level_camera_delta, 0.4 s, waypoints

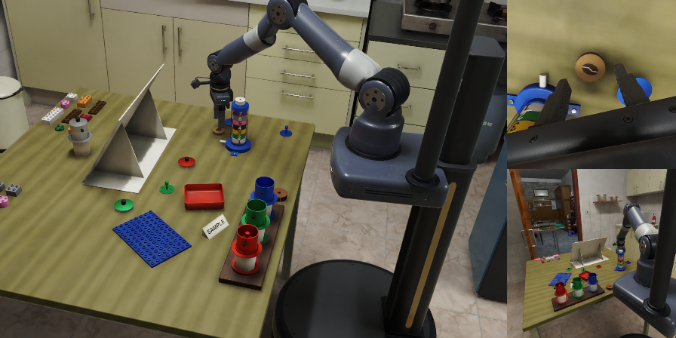R -69 981 1723, 0 100 0, -27 0 96, 58. Base. Camera 1813, 3 57 82, 100 -5 0

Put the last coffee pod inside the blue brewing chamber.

R500536498500500500499 B500500500
